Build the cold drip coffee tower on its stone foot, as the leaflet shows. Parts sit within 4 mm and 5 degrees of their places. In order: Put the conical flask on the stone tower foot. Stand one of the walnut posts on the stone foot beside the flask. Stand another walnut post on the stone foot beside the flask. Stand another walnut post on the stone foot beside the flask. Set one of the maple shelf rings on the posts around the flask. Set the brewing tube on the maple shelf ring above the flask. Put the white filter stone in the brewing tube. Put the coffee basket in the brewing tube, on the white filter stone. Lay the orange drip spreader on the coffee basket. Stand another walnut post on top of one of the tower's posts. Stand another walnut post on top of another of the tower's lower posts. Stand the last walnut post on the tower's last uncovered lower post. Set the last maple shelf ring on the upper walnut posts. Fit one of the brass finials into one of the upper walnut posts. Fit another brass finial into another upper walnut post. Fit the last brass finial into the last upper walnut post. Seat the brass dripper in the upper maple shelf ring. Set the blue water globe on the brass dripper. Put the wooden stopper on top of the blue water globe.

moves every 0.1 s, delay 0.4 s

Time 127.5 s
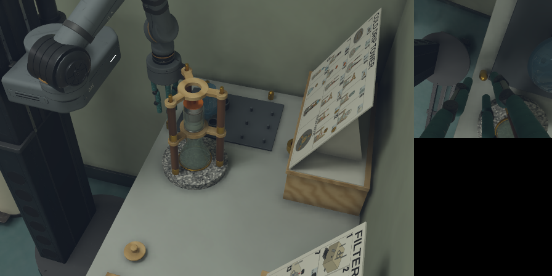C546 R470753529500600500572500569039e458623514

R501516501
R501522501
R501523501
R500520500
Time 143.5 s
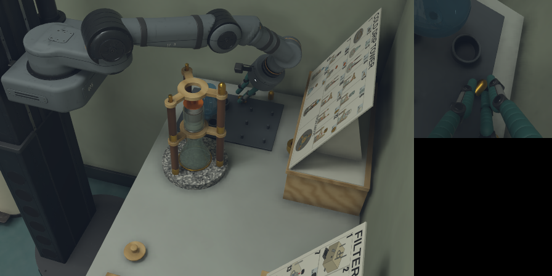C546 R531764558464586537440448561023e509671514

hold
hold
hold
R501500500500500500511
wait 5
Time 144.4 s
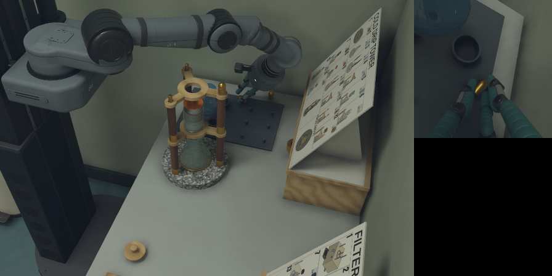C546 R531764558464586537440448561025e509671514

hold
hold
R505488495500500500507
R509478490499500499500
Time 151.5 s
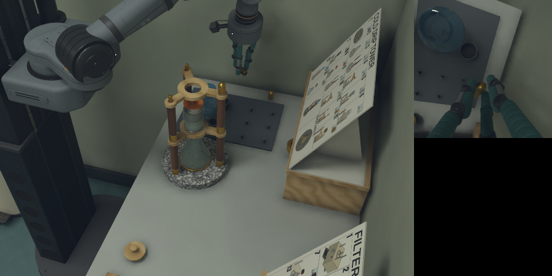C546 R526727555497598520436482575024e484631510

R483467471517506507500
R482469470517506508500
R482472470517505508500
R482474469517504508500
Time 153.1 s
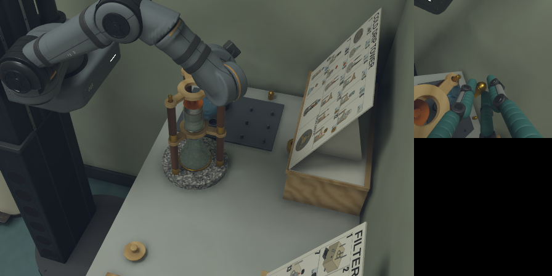C546 R493679498483530594484405527024e461620446

R479508463511499507500
R485516475508499505500
R493516488
R498511497501499501500
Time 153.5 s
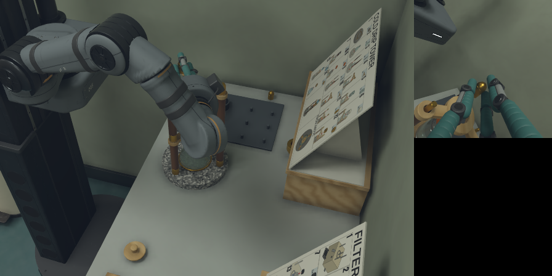C546 R481677478483508598497400508024e459628430

R499506500
hold
hold
hold
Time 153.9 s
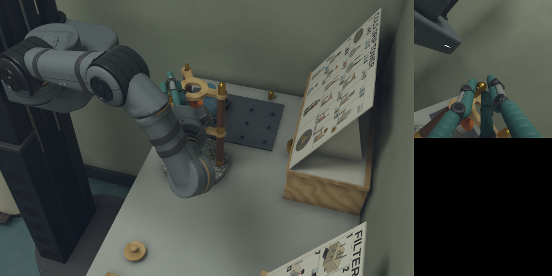C546 R479683474481502598500400502024e461637424

hold
hold
hold
hold
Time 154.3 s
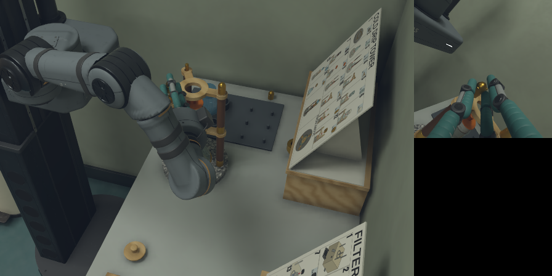C546 R479683474481502598500400502024e461637424

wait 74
Re497502501
R500503500500500499500
R499505501
R499506501499500499500
R500506500
R500505500
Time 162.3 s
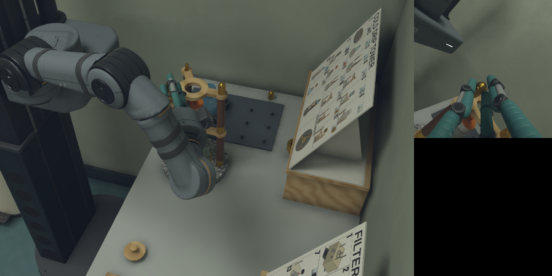C546 R478684474481502598499400502024e460638424

R500506500
R500506500
R500505500
R500505500
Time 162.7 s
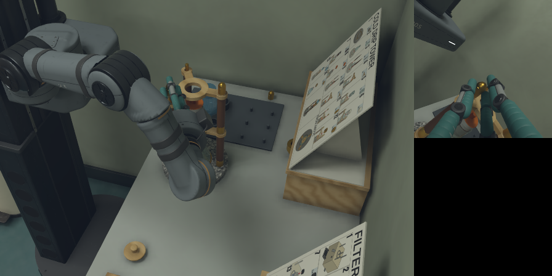C546 R478686474481503598498400503024e461639424

R500506500
R500506500
R500506500
R500505500
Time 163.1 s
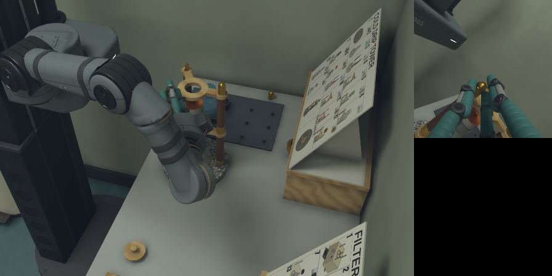C546 R478688474481504598498400503024e461641424

hold
hold
hold
hold
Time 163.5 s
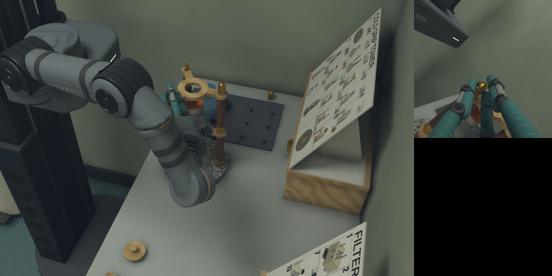C546 R478691474481503598498400503024e462643423

R500500500500500500511
hold
hold
hold
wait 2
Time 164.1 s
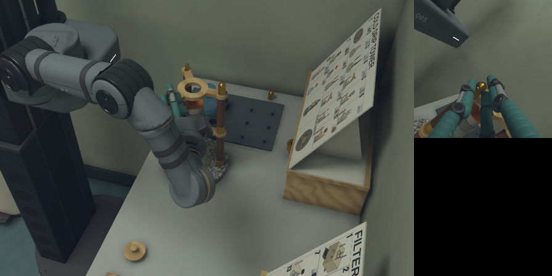C546 R478691474481503598498400503027e462643423

R503500488
R506498478499500500500
R513492482497501500500
R519484494495501500500
R526480512491500499500
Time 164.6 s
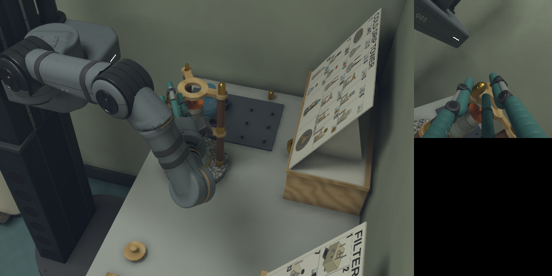C546 R479691472481503598498400503035e462643422

R532480526488501499500e504475525
R535485535486502499500e502474531
R534490539485502499500
R534496541485503499500
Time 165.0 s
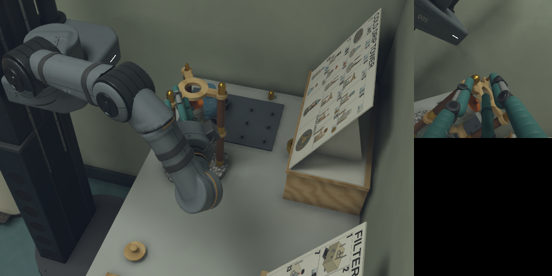C546 R485686468482509598498400509035e464638423

R534502542484503498500
R533507543484504498500
R532511542484504498500
R531515541484504498500
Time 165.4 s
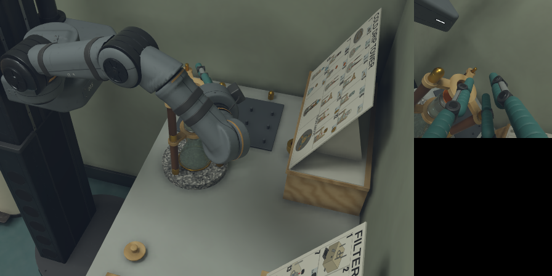C546 R499680483483530594497405530035e467628437

R531518541484504498500e509496534
R530521540484505497500
R529524539484505497500
R528527538484505497500
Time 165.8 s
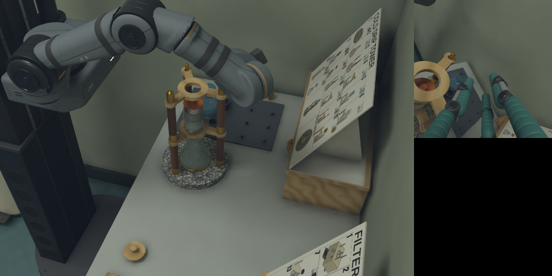C546 R515685503487554583497416554035e471622452

R528529538484504497500
R527532536485504497500
R526534534485505496500
R525535533486505496500
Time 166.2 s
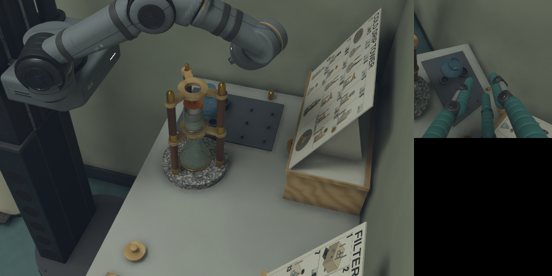C546 R526693518492570571498429570035e477622467

R523537532487504496500
R523540530487504496500
R522542529488504497500e518526538
R520543528489503497500e518529538
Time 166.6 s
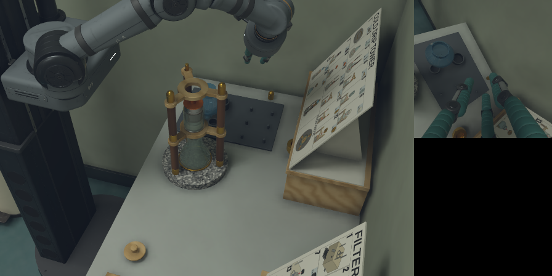C546 R537706534498584554500446584035e485626484

R518545525490503496500e516531536
R515547523492503496500
R512548521493502497500
R510545517495501498500
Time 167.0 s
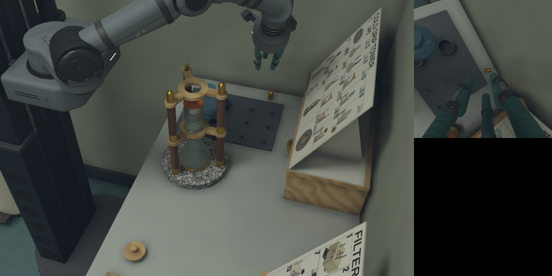C546 R548726549503593537503463593035e494637500

R508540513
R504527506
R501513501
R500505499
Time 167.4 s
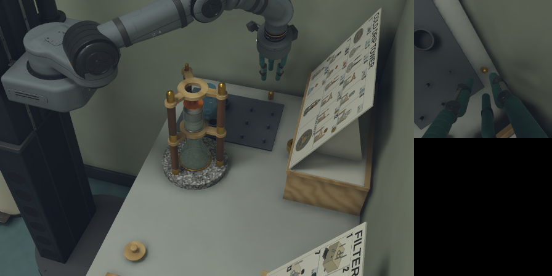C546 R553743557507596528505472596035e500650513

hold
hold
hold
R501509502500500500496
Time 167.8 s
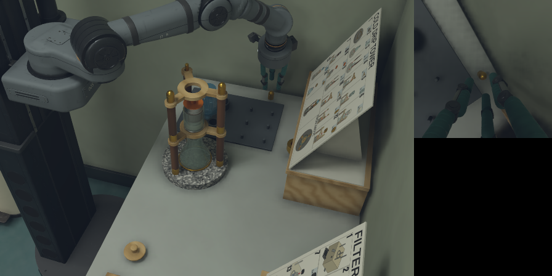C546 R554752560508596527505473596035e502656516

R502518505
R503525507
R503527508
R502523506
